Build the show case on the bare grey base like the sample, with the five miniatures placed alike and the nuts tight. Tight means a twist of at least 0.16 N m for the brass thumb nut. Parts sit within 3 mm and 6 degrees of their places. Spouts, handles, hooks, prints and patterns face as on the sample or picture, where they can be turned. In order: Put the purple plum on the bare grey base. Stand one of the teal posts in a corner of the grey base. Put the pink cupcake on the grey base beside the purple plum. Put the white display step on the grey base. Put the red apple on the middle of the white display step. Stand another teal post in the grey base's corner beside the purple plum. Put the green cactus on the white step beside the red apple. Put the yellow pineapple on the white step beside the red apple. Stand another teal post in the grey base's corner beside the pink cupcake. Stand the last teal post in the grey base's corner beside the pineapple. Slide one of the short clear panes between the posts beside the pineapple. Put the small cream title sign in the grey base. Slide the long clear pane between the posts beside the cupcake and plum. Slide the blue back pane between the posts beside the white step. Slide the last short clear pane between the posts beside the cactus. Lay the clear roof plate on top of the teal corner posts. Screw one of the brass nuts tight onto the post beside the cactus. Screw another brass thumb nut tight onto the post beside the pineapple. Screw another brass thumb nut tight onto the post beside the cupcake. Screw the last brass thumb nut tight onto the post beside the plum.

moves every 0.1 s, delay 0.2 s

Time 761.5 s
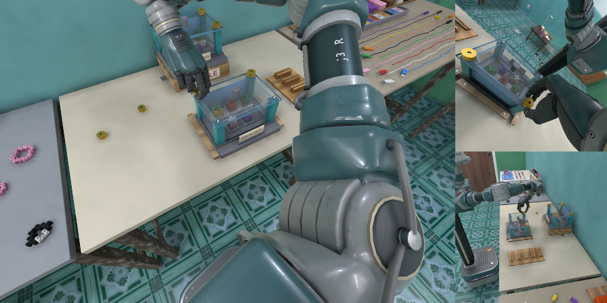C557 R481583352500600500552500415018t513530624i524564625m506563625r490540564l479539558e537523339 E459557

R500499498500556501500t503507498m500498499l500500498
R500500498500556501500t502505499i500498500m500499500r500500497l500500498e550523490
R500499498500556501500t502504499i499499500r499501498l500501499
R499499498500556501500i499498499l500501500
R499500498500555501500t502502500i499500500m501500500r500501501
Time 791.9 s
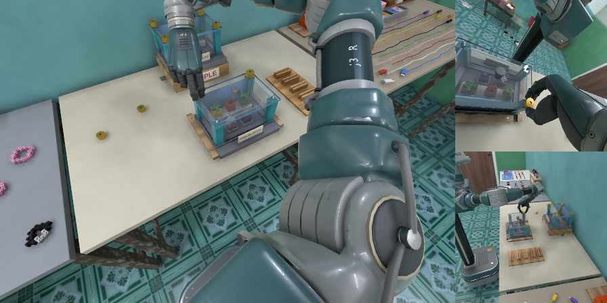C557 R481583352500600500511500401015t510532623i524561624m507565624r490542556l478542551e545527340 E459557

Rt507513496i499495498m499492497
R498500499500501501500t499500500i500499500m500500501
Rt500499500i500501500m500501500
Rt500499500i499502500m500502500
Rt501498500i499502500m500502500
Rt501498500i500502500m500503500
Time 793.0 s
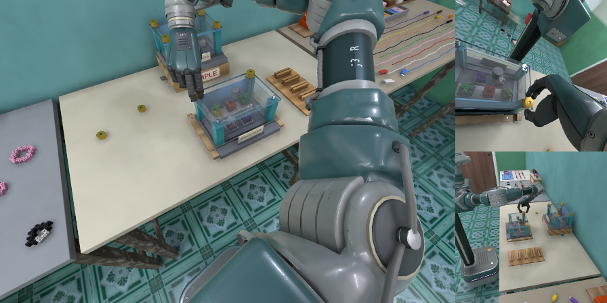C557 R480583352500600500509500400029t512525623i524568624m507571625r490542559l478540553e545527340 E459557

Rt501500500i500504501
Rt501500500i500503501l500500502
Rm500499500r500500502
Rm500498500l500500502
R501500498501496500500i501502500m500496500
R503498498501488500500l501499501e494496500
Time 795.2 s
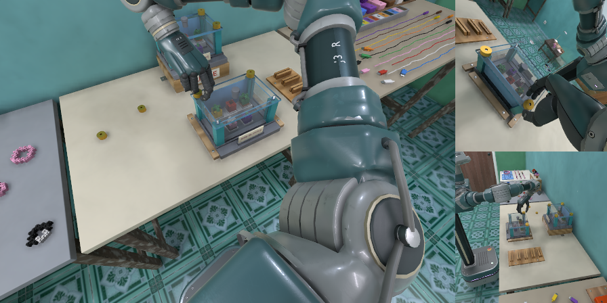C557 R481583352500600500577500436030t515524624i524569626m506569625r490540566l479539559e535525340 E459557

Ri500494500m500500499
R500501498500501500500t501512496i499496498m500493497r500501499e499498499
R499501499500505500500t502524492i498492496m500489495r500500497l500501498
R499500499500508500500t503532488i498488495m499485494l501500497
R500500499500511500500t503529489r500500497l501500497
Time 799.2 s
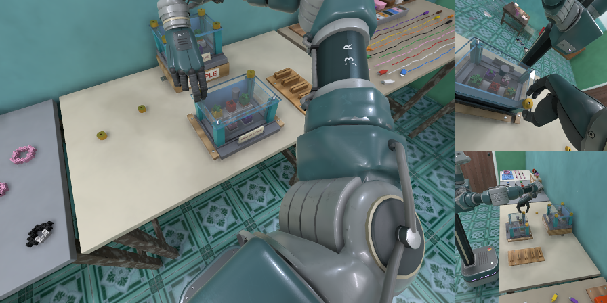C557 R481582352500600500529500404033t515523624i524571626m506573625r490540566l478540559e542526340 E459557

R500478499
R500487499
hold
hold
hold
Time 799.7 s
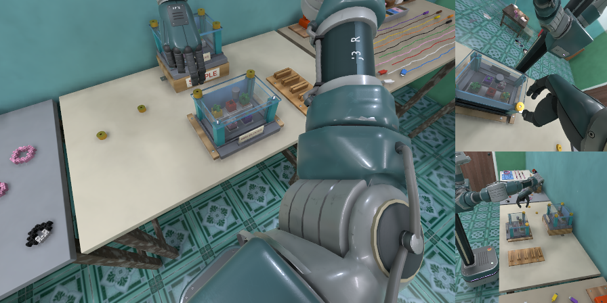C557 R481570352500600500529500404032t515523624i524570626m507571625r490540566l479539560e541521338 E459557

B499501496
B497505485
R500499498 B494512469
B490519454
R500498497 B488523442
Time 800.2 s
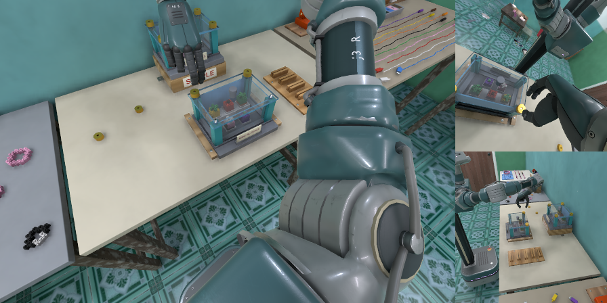C557 R481570351500600500529500404032t515523624i524570626m507571625r490540566l479539560e540521339 E459557

B487526434
B487528430
B487527431
B487525435
B489522444
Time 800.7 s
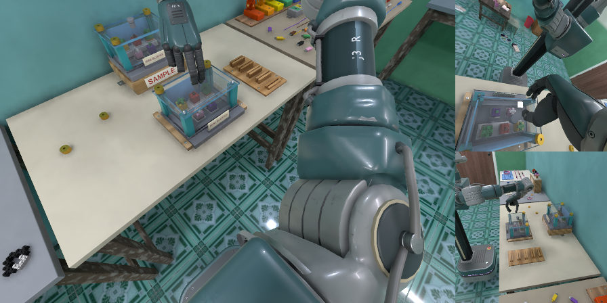C557 R481570352500600500529500404032t515523624i524570626m507571625r490540566l479539560e539521341 E459557

B491517456
B494511470
B498505486
hold
hold
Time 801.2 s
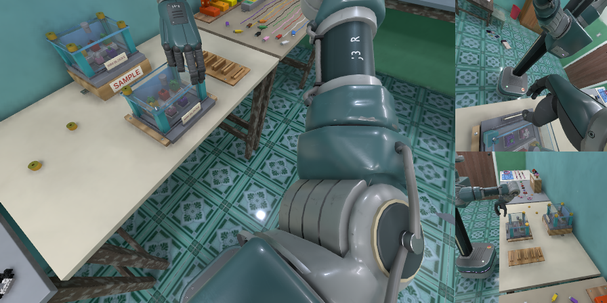C557 R481570352500600500529500404032t515523624i524570626m507571625r490540566l479539560e541521339 E459557

hold
hold
hold
hold
hold
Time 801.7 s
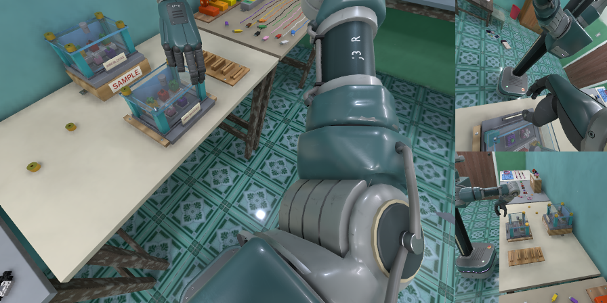C557 R481570352500600500529500404032t515523624i524570626m507571625r490540566l479539560e541521338 E459557

R491501495500502500500t500499500i500501500
R480504491500504500500
R467506487500507500500
R458508484500511500500e473499501
R454509482500514500500e471498500
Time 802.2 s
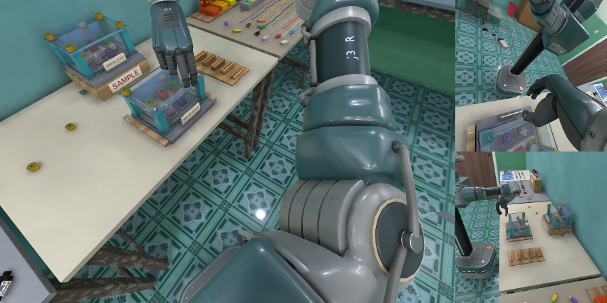C557 R475571350500600500525500403033t515523624i524571626m507571625r490540566l479539560e539521339 E459557

R454509481500516500500e474505502
R454509482500517501500e476511503
R455509483500518501500e478515503
R456509483500518501500e479516503
R458508483501518501500e480517503
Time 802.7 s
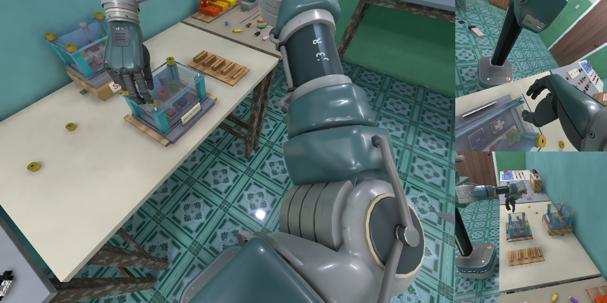C557 R451576341501600500498500400033t515523624i524571626m507571625r490540566l479539560e524523339 E459557

R459508484501518500500e481515501
R460508484500519500500e481514500
R460508484500519501500e481511499
R460508485500518501500e481505496
R460508484500518501500
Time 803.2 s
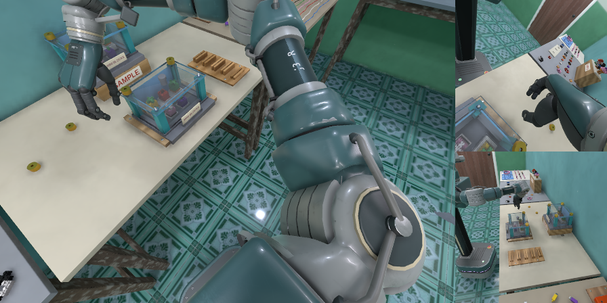C557 R428581333501600500464500407033t515523624i524571626m507571625r490540566l479539560e513530340 E459557

R460508484501519501500
R459508484501519501500
R458508484500518500500e473499489
R456509483500518500500e469498486
R454509483501518501500e468499484
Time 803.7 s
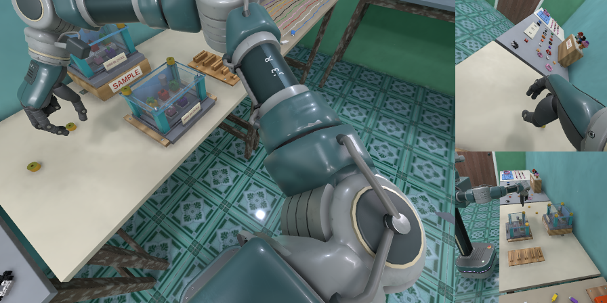C557 R406586324501600500435500424033t515523624i524571626m507571625r490540566l479539560e502532337 E459557

R454510483501517501500e466506483
R454511482501516501500e464511481
R456514483500514500500
R461517485500512500500
R476521491501508501500
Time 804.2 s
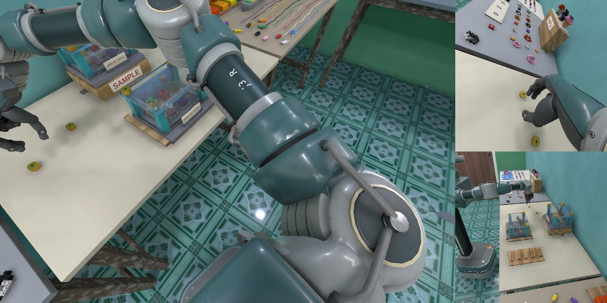C557 R382591316500600499415500447033t515523624i524571626m507571625r490540566l479539560e484533328 E459557

R492520496501504501500
R500512500
hold
hold
hold
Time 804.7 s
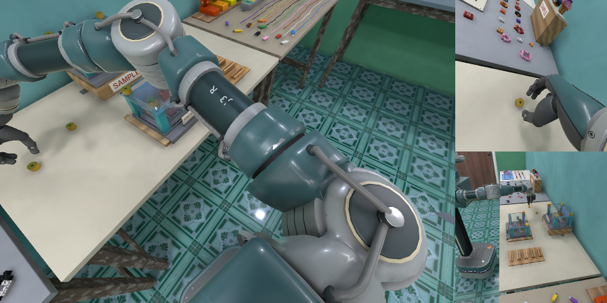C557 R373600313500600500410500456033t515523624i524571626m507571625r490540566l479539560e475539322 E459557

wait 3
R500509494
R499519491e495507497
R499525491
R499522495
R500514497
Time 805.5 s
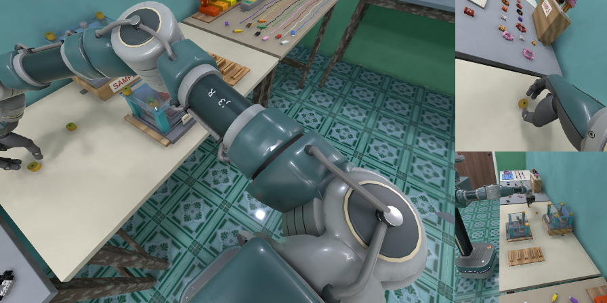C557 R373606311500600500410500456033t515523624i524571626m507571625r490540566l479539560e474540322 E459557

hold
Rm500501500
hold
Rt500502500i500497500m500497500
R500502499t500504500i500495500m500495500
R500501499i500494500
R501500499t500505500i500494500m500495500
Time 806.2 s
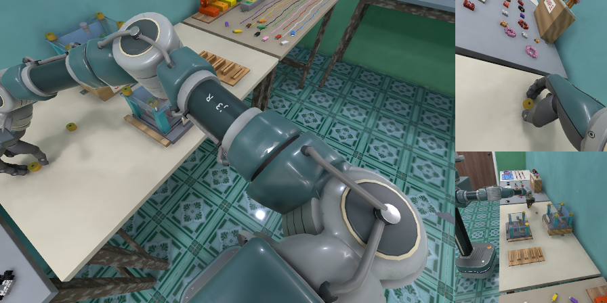C557 R372610310500600500410500456033t515522624i524571626m507570625r490540566l479539560e473543322 E459557

Ri500494500m500495500
Rt500504500i500494500m500495500
Rt500504500i500493500m500495500
Rt501500500i500493500m500499500
Rt500503499i499497499m500498499
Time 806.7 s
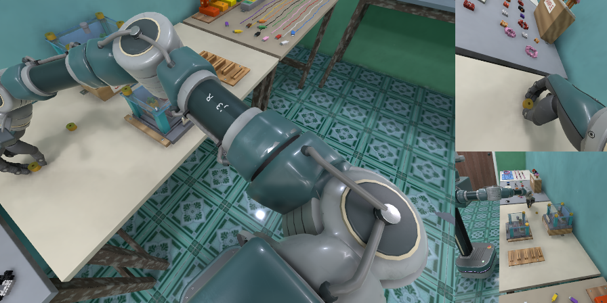C557 R373610310500600500410500456021t515527624i524563626m507563626r490540566l479539560e473543322 E459557

R501499499t501510498i499496498m499496498r500500499l500501498
R502492500t501517496i498494497m499494497r500500497l500500497
R505483501501498500500t502518495i499492497m499493497l501500497
R518477505501494499500i498491497m500492497r500500497l501500497
R531477509501490498500r500500497e522485515
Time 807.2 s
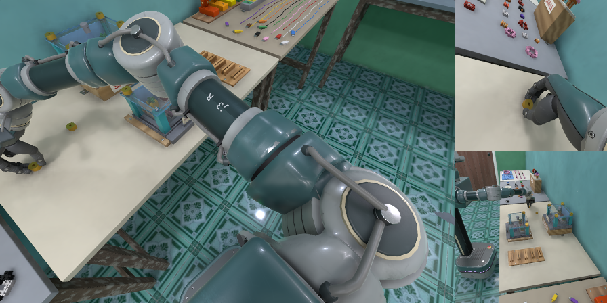C557 R373609310500600500410500456017t515528624i524560626m506561625r490540565l479539558e474542322 E459557

R540479513502488498500l500500498
R543482513502486498500r500500497l500500498
R544483514501484497500
R543483514501483496500i499490497r499500497l500501498e526494513
R541484513501483496500
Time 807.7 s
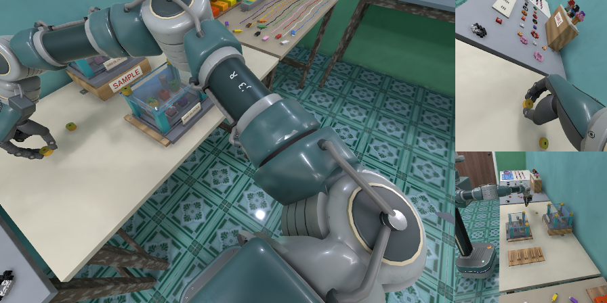C557 R389597316502600503420504440017t515529624i524560626m506561625r491540560l479539554e487535330 E459557

R540484512501483496500
R540485512501483496500r500501499l500501499
R539485513501483496500e518494506
R539485513501483495500
R540485512501483495500r500501499l500501499
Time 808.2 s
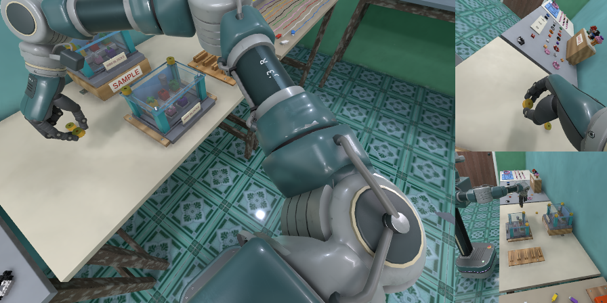C557 R411589323507600506442509419016t515529624i525560626m506561625r490540558l478541552e500532337 E459557

R541485513501483495500
R542484514500483495500e519493503
R543483514500484495500r500502499
R544484513500485495500
R543488513500487496500
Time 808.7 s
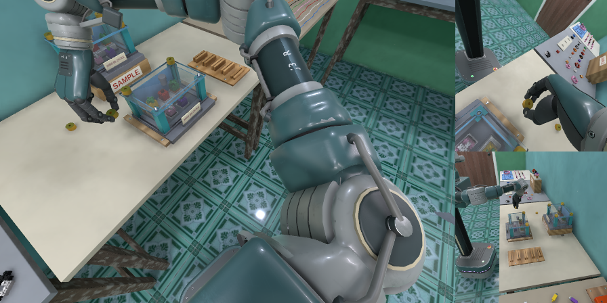C557 R433581331512599510471514405016t515529624i525560626m506561625r490542556l478542551e511529339 E459557

R539493513500489497500e523499503
R525504508500493497500e513501502
R510513502e503505502
R501511499500499499500
R500504499500499499500
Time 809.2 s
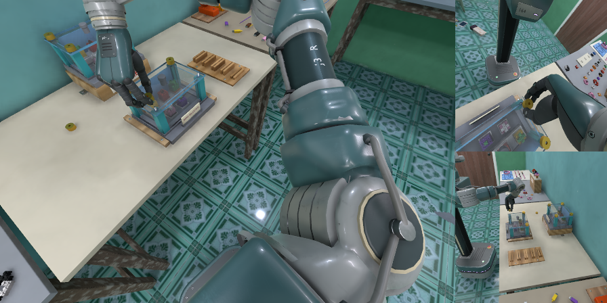C557 R453577338515598513493514401016t515529624i525560626m506561625r490543556l478542551e523528341 E459557

hold
hold
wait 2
R499499499
hold
hold
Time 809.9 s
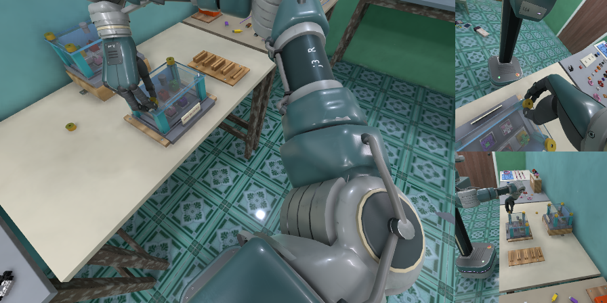C557 R454580338516598513494514401016t515529624i525560626m506561625r490543556l478542551e523529341 E459557

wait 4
R500501496
R500502494
R500503495
R500503496
R500502497
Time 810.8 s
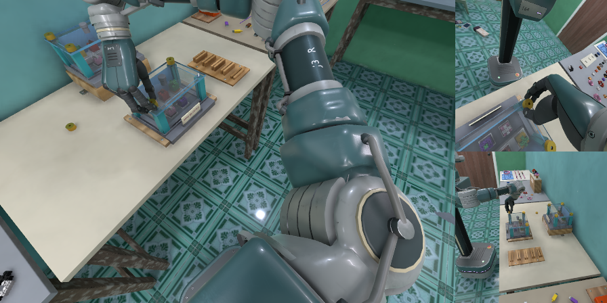C557 R454581337516598513494514401016t515529624i525560626m506561625r490543556l478542551e523529341 E459557

R500502498
R501502500
R502501500
R503501501499500501500
R503501502498500503500
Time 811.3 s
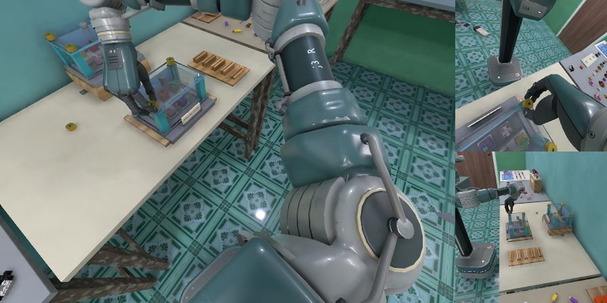C557 R454582337516598513494514401016t515529624i525559626m506560625r490543556l478542551e523530342 E459557

R502500501496500506500
R502499501494500508500
R502500500493500509500t503516496i497490496
R502500500493500509500
R501501499495500506500
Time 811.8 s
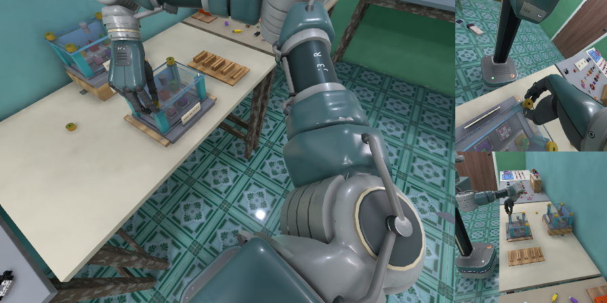C557 R455582338507600506493506400016t515529624i525560626m506560625r490543556l478542551e528532342 E459557

R499501498
R499501498
hold
hold
R499500499500505500500e504496499
R499501499500510500500e508497499
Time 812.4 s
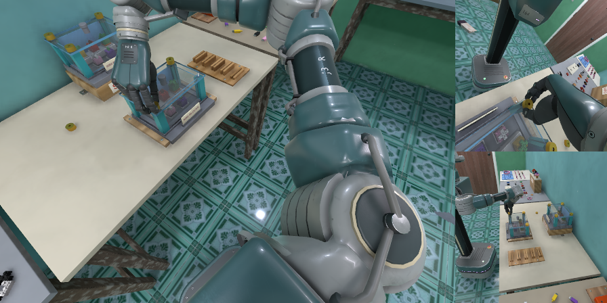C557 R455583338500600500493500400017t515528624i524559625m506560625r490543556l478542551e531535343 E459557

R500501499500515500500
R500501499500519500500
R500501499500526500500
R500501499500535500500e529499497
R500501499500545500500
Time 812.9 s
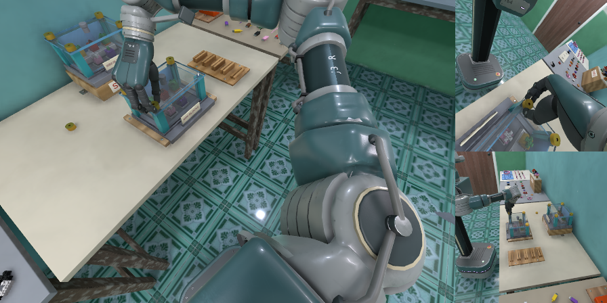C557 R455582338500600500468500405017t515528624i524559625m506560625r490543556l478542551e536534343 E459557

R500501500500551500500e541494490
R500501500500551500500
R500501500500549500500t502517495i498491497e529488488
R500501499500545501500
R500501499500542501500e514483490
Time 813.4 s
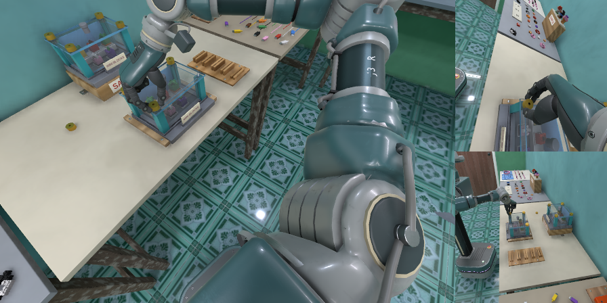C557 R454583339501600500408501461017t515528624i524559625m506560625r490543556l478542551e554532339 E459557

R500501499500540500500
R500501499500539500500e500489496
R501501499500539500500e495502502
R501501500500540500500e488509507
R501501500500545500500e477504509
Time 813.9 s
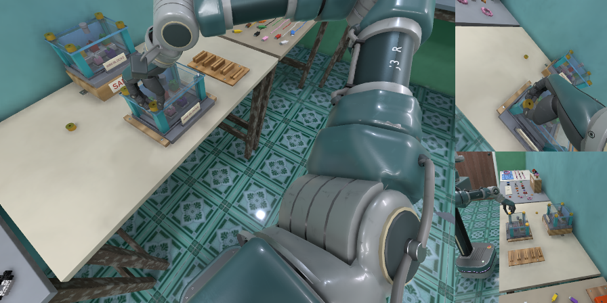C557 R454583339500600500407500536017t514529624i523560626m506560625r490543556l478542551e560524335 E459557

R501501500500551499500
R501501499500554499500
R501500499500555499500e448479501
R502500499500556499500e445476496
R502500499500556499500e446480493
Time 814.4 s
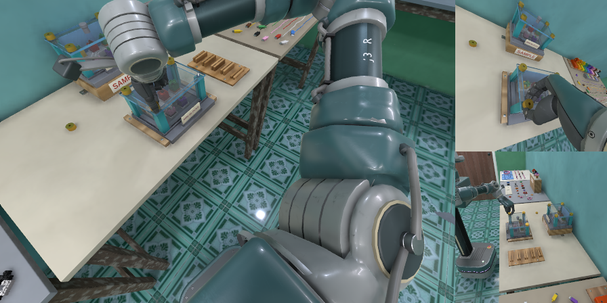C557 R455583339499600499469500595017t514529624i523560626m506560625r490543556l478542551e545522338 E459557

R501500498500556499500
R501500498500555499500e455488489
R501500498500546499500e465487488
R501500497500535499500e476487488
R501500498499520500500
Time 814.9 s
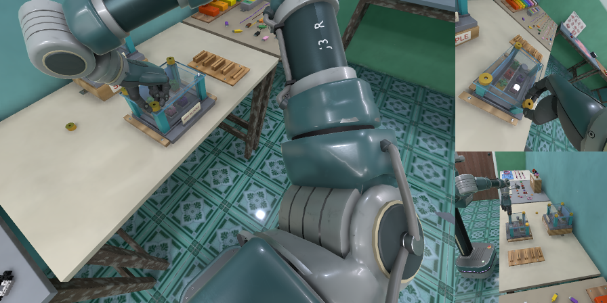C557 R456582339500600500565500576017t515528624i523560626m506560625r490543556l478542551e519512334 E459557

R500500498500507500500
hold
hold
R500500498500498500500t501510497i499494498m500496498
R499500498500496500500t500502500i500499500m500499500
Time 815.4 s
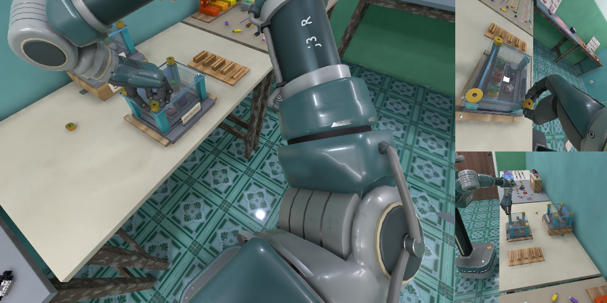C557 R456582339500600500582500557017t515528624i523560626m506560625r490543556l478542551e513509331 E459557

R499499498500493500500t500499500i500501500m500501500e502497499
R499499499500488500500t500498500i500501500m500501500
R499499499500472500500t500498500i499501500m500502500
R499499499500456501500t500497500i500502500m500503500e529498504
R499499499501449501500t500496500i500508499m500508500r500498502l500499502
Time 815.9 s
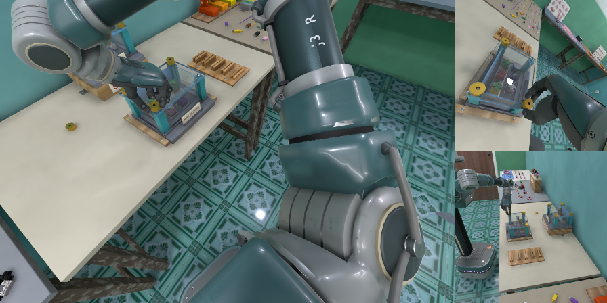C557 R456582339500600500572500570021t515526624i524562626m506562625r490543556l478542551e514508331 E459557

R500499498501448500500t500498500i500508499r500499504l500499503
R500500498501448500500t500501500i500505500m500504500r500498507l501498506e548511506
R500500498500448500500t500501500i500501500l501499504
R500499498500448500500i500499500r500500504l500500503
R500499499500448501500r500500502l500500502e552525501
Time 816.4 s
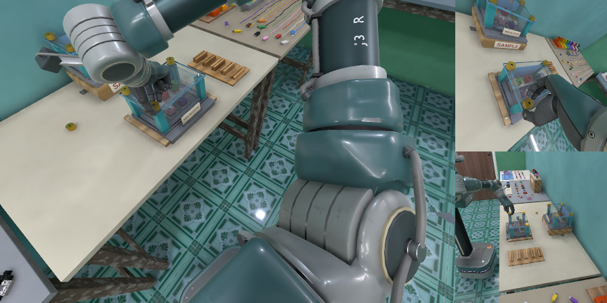C557 R455582339500600500485500599031t515524624i524570626m506570625r490541561l478540555e534510334 E459557

R500500499500451501500r500500502
R500500498501455501500
R499500499500458500500r500500502l500500501
R499499500500459500500r500499501
R500499500500459500500e508526505
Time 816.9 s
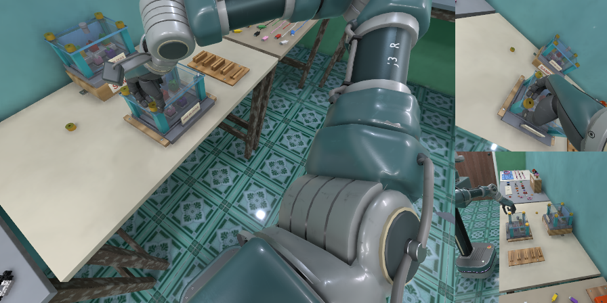C557 R455583338500600500413500549030t515524624i523569625m506570625r490541565l478540558e557522335 E459557

R501500499500459500500l501499501e502531508
R501500500500459500500e494532510
R500500499500456500500e485527511
R500500498500451500500
R500500498501448500500
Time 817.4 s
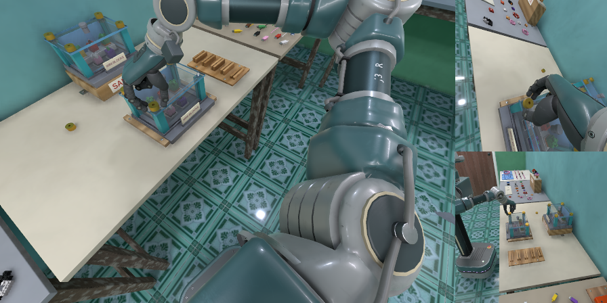C557 R455582338501600500403500475030t515524624i523569625m506570625r490540566l479539560e559535338 E459557

R500499499501447501500
R500499499500447500500e455503508
R500500499500447500500
R500500498501447500500e452494502
R500500499501447499500
